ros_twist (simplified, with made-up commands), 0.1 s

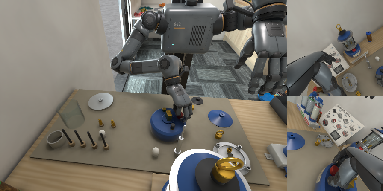R 530 -55 92, 6 3 -100, 89 44 7, 43, tips 17 17 123, 26 76 125, 6 76 124, -13 40 66. L 601 79 339, 0 0 -100, -100 0 0, 96, tips 17 13 122, 29 -106 123, 6 -107 125, -18 -107 121. Base. Camera 952 -176 562, -75 -7 -66, -8 100 -2

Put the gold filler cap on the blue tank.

right_twist: {linear: {x: 0.002, y: 0.001, z: 0.100}, angular: {x: 0.00, y: 0.00, z: 0.00}}
right_gripper: {position: 0.043}
right_thumb: {thumb_x: 0.000, thumb_y: 0.000, thumb_z: 0.000}
right_index: {index_x: 0.000, index_y: 0.000, index_z: 0.000}
right_middle: {middle_x: 0.000, middle_y: 0.000, middle_z: 0.000}
right_ring: {ring_x: 0.000, ring_y: 0.000, ring_z: 0.000}
left_twist: {linear: {x: 0.000, y: 0.000, z: 0.000}, angular: {x: 0.00, y: 0.00, z: 0.00}}
left_gripper: {position: 0.096}
left_thumb: {thumb_x: 0.000, thumb_y: 0.000, thumb_z: 0.000}
left_index: {index_x: 0.000, index_y: 0.000, index_z: 0.000}
left_middle: {middle_x: 0.000, middle_y: 0.000, middle_z: 0.000}
left_ring: {ring_x: 0.000, ring_y: 0.000, ring_z: 0.000}
cmd_vel: {linear: {x: 0.000, y: 0.000}, angular: {z: 0.00}}
